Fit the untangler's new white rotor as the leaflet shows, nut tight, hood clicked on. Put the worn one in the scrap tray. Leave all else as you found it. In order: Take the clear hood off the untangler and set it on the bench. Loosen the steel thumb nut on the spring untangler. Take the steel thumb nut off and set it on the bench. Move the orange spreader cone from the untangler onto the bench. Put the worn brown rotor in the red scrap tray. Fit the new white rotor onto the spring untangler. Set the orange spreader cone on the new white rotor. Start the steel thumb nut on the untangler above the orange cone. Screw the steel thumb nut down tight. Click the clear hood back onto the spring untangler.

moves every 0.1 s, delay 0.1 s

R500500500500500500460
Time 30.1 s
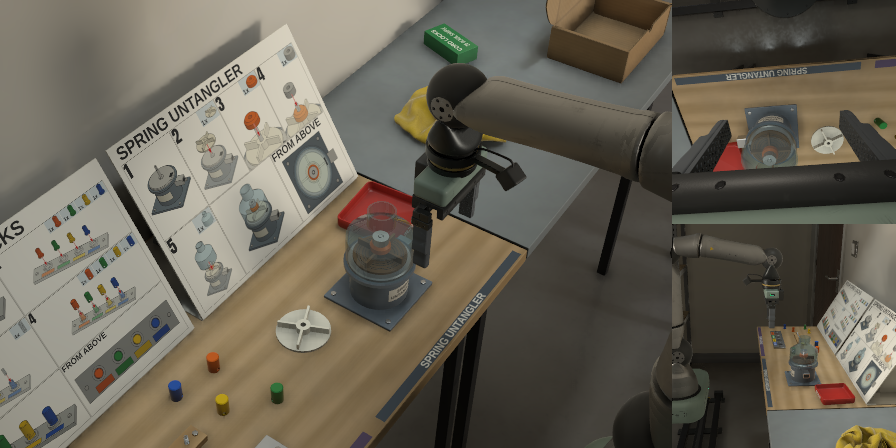C543 R539728491500600500443500418110e610665435

R496501506500503500460
R489502514500507500468
R481504524500511500500
R475506532500515500500
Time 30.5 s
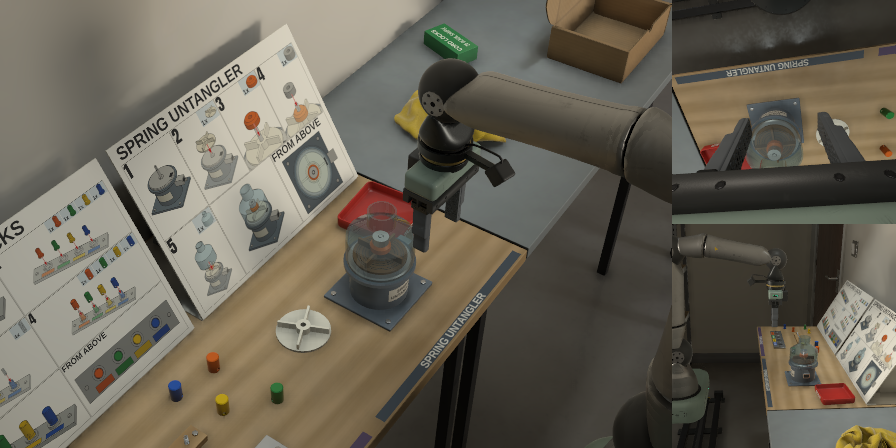C543 R535729497500600500435500424066e603665438

R471507537500518500500
R471506537500518500500
R475505532501515500500
R481504525501512501500
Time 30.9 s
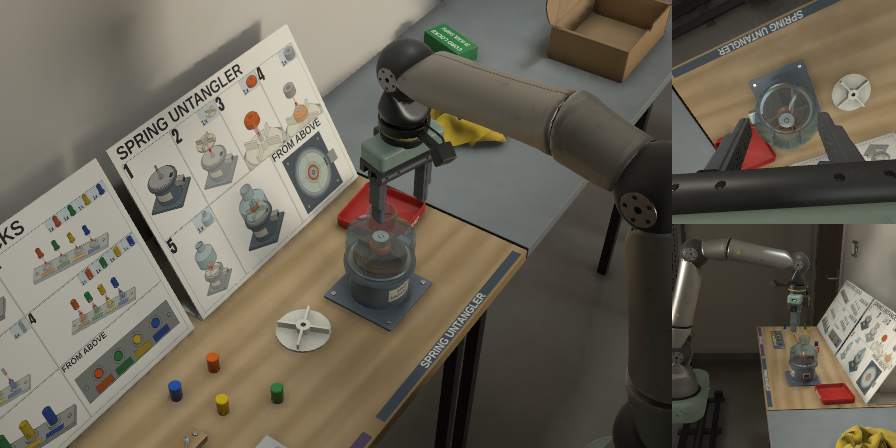C543 R523732513501600500418500443066e585668448

R488502515501508501500
R495501506
hold
hold
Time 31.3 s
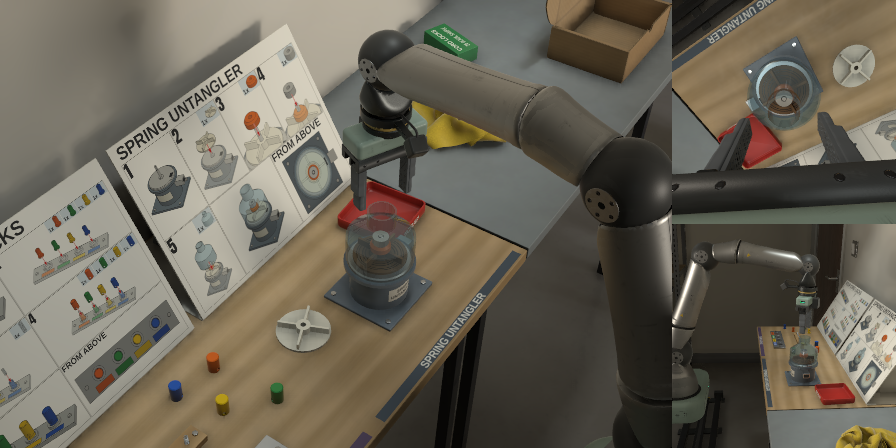C543 R519732517500600500414500449066e581669451

R500508500
R500516500
R500520500
R501521500
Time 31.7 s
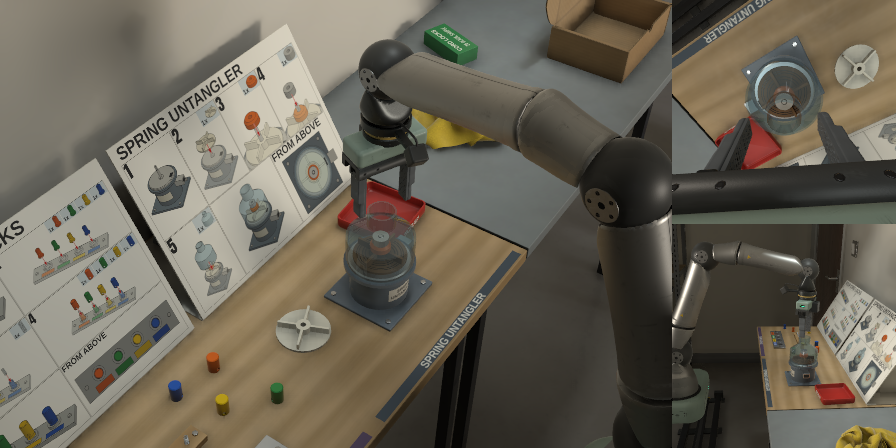C543 R519738517500600500414500449066e581670451

R500518500
R500512500
R500506500
hold
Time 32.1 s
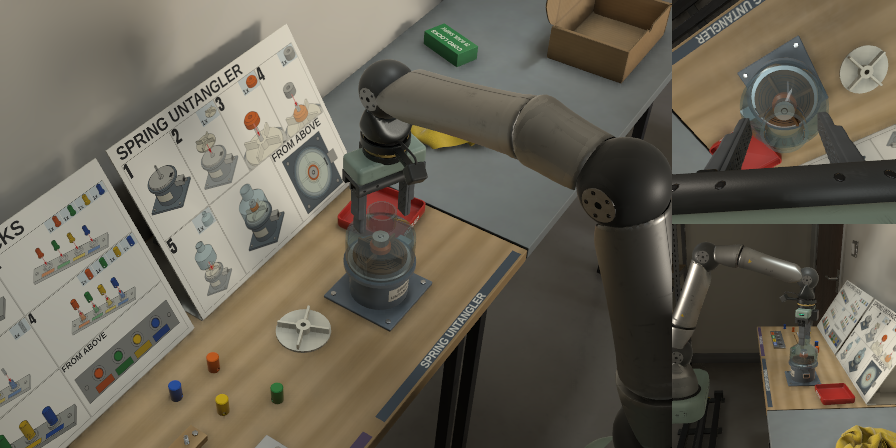C543 R520744517500600500414500449066e580670451

hold
R500500500500500500460
R500500500500500500460
R500500500500500500460
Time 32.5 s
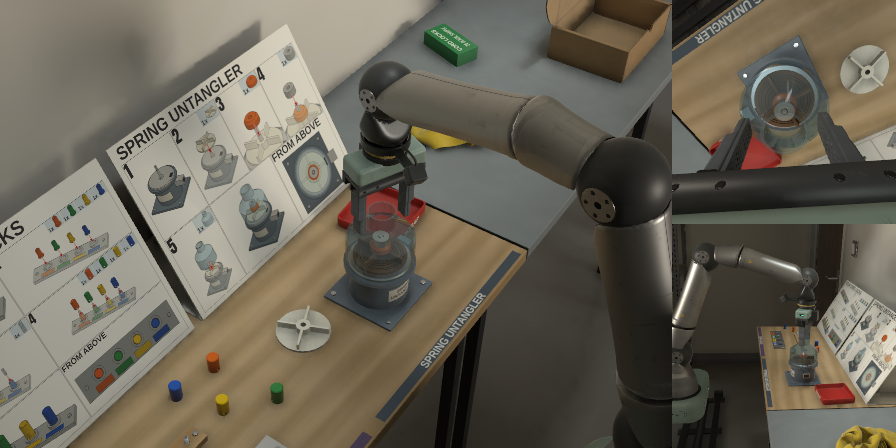C543 R519744517500600500414500449043e580670451

R501500500500500500460
R501500500500500500490
R501500500500500500490
R501500500500500500490
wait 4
R501495500
R501488500
R500478500500504500500
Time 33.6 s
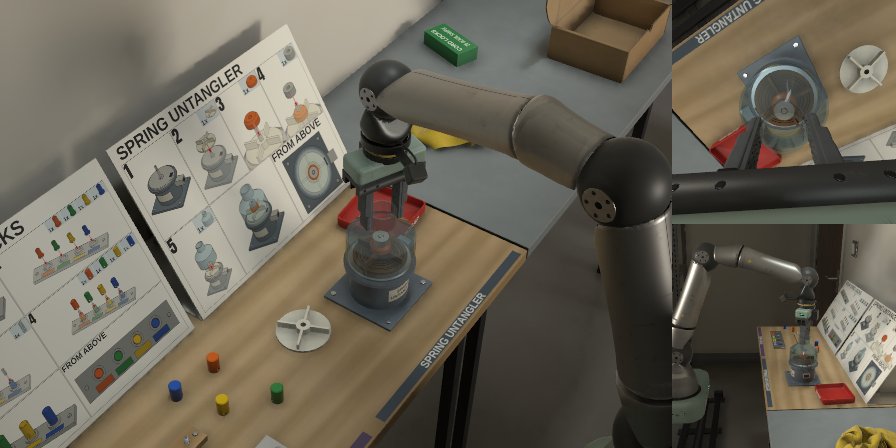C543 R520740517500600500413500450043e581670451

R499473499499509500500
R497470491500513500500
R494471481500517500500
R490482467500518500500
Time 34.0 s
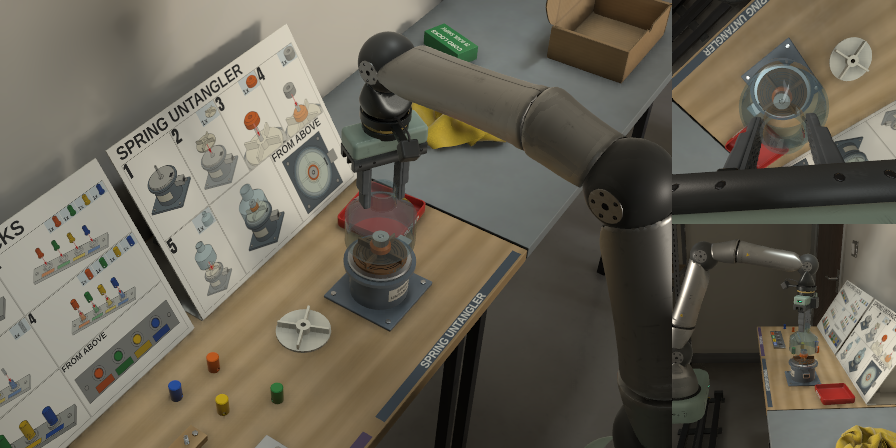C543 R518729513500600500406500467043e583669449

R486494456500518500500
R484499451500518500500
R484500450499517500500
R484500450499517500500
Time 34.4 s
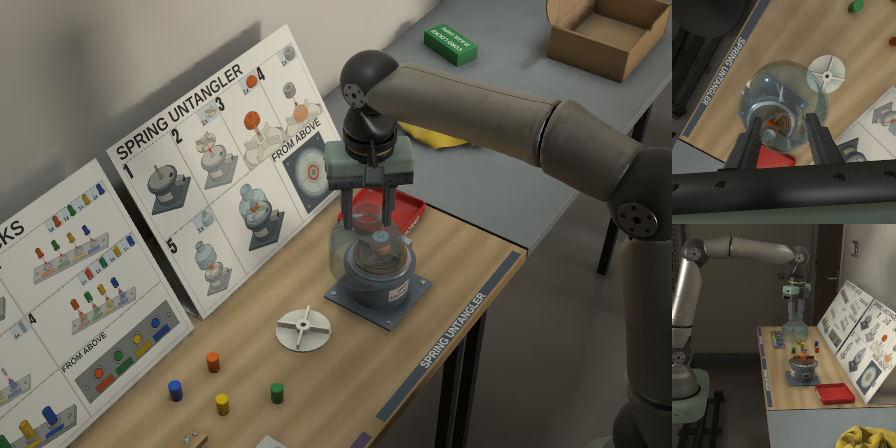C543 R511728492500600500400500494043e587667442

R485500451500518500500
R486505456500518500500
R488513462499518500500
R492524474499518500500
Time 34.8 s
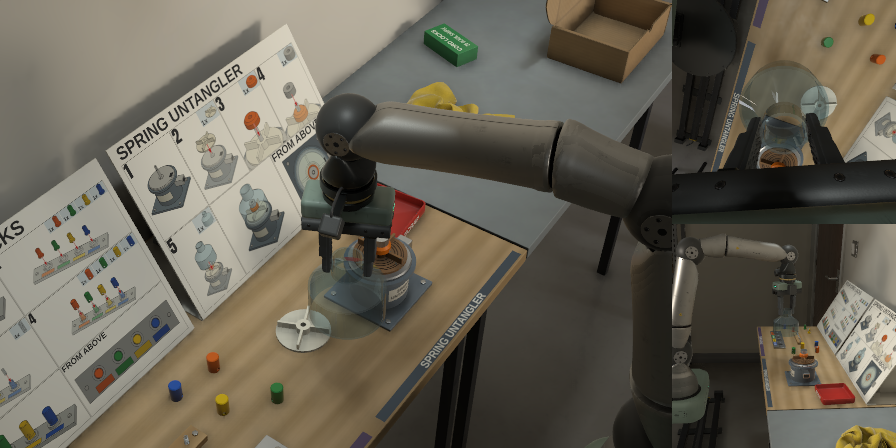C543 R505730472500600500402500521043e589666439

R496535485500518500500
R498544493500518501500
R499548498500518501500
R500544500500516500500
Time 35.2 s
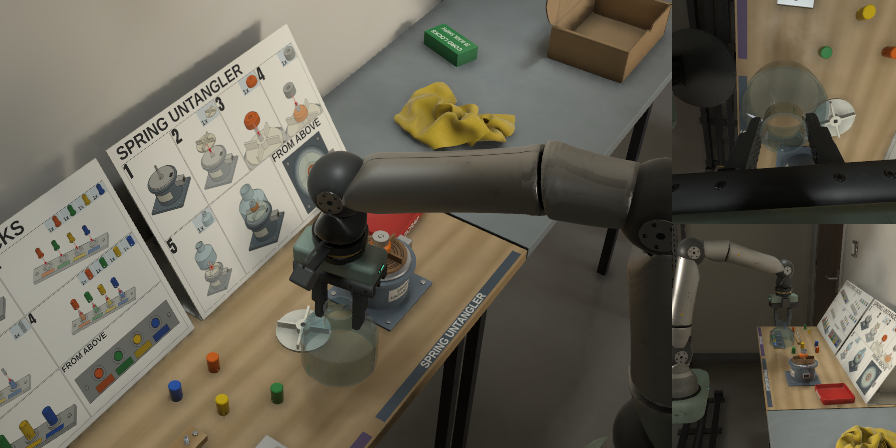C543 R504749468500600500412500548043e586667439

R500537500500512500500
R500525500500507500500
R500515500
R500506500
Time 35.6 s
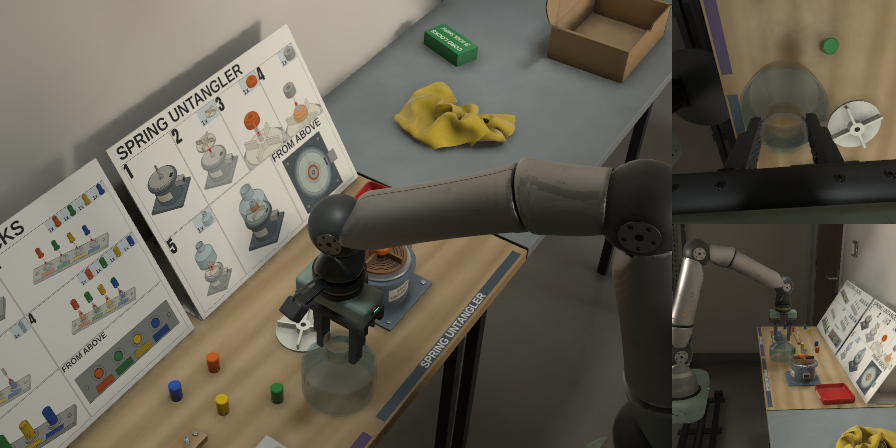C543 R504761468501600500419500558043e582668439

hold
R500500500
hold
R500500500500500500523
hold
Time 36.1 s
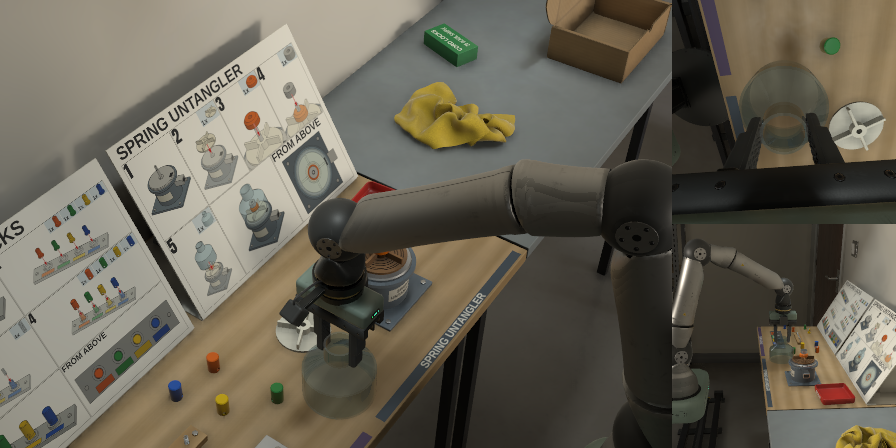C543 R504762468501600500419500558054e582668439

hold
hold
R500498500
R500489500
R500478501500501501476
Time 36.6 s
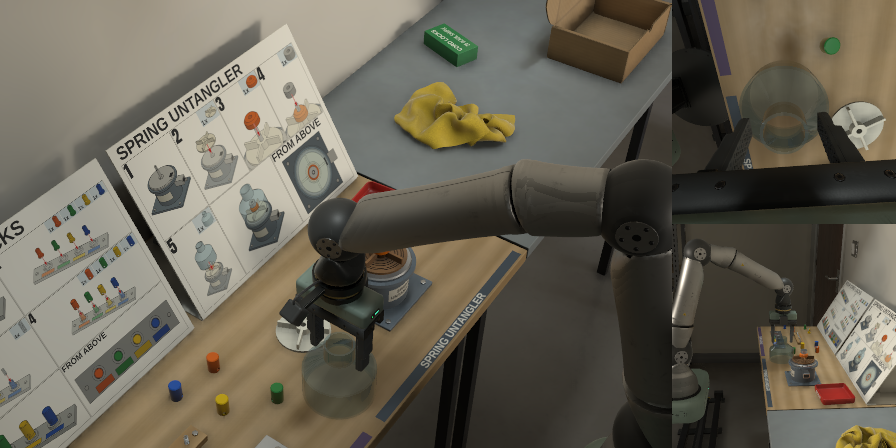C543 R504761468501600500419500558066e583668439

R501468503500507501500
R503465509500513500500
R508477524500516499500
R512492539500517499500
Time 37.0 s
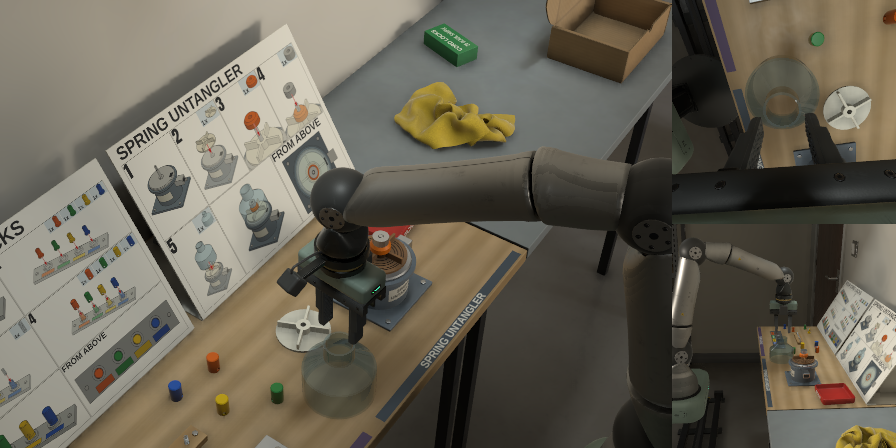C543 R505747471500600500427499568042e587667439

R514499546500517500500
R515500547500517500500
R515500548500517500500
R515500548500517500500
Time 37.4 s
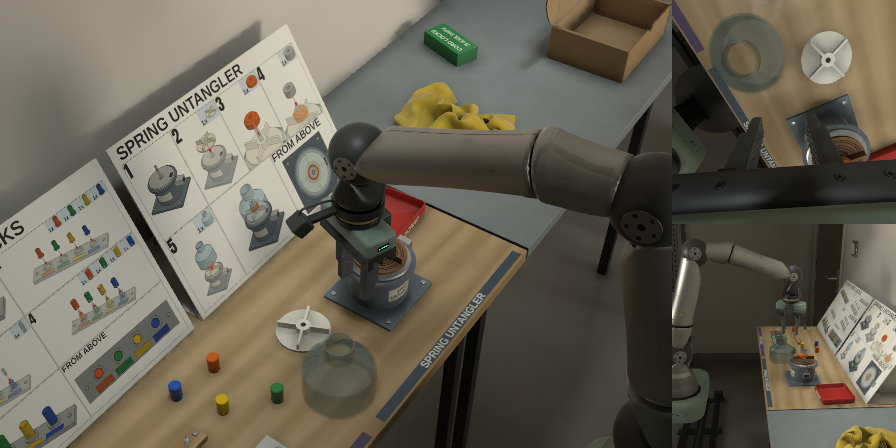C543 R511746492500600500448500585042e584668443

R515500547500517500500
R514501545500516500500
R511500536501513500500
R509499526501513500500
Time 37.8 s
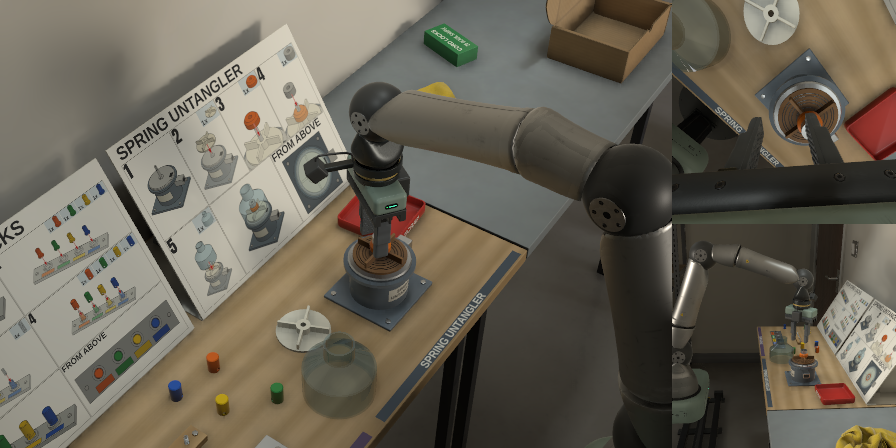C543 R518746512500600499471501596042e579670449

R504500513500525500500
R501501504500540500500
R500500500500546500500e494501494
R500500500500544500500
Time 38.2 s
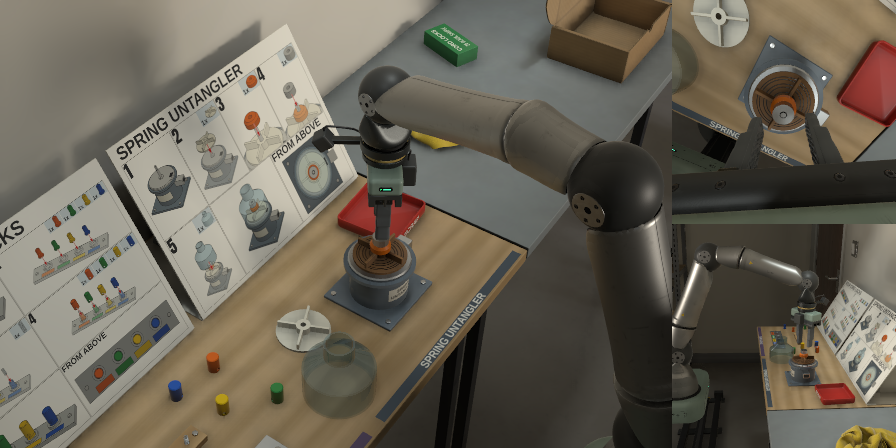C543 R520746517500600500517500599042e577671449

R500500499500527500500
R500500500
R500500500
hold
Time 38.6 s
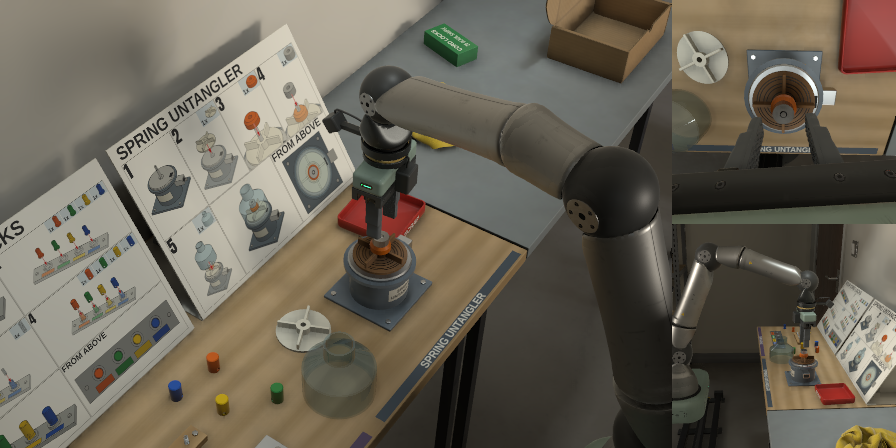C543 R519746517500600500548501588042e576671448

R500501500
R499509500
R500517499
R500517499
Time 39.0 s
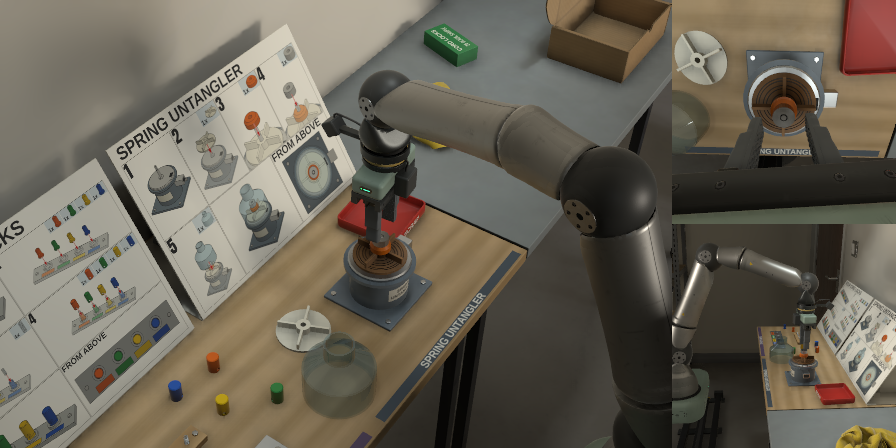C543 R519750517500600500548501588042e575671449

R500514500
R500508500
hold
R500500500
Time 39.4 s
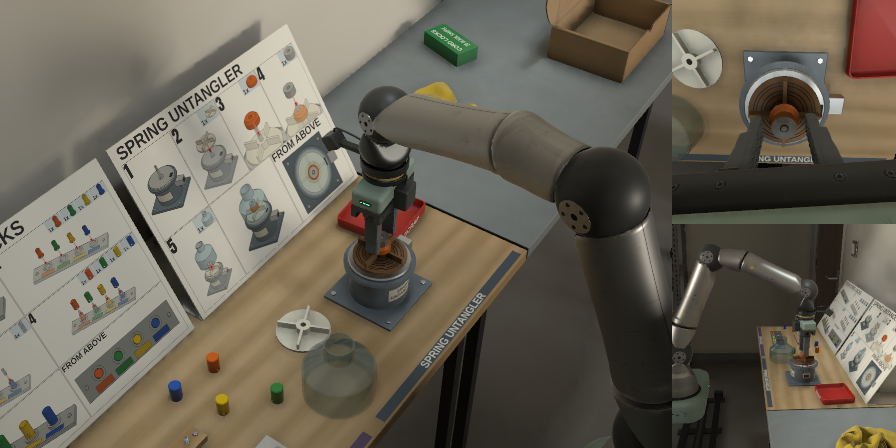C543 R519754517500600500548501588042e575671449

R500500501500501500460
R500500500500501500460
R500500500500500500463
hold
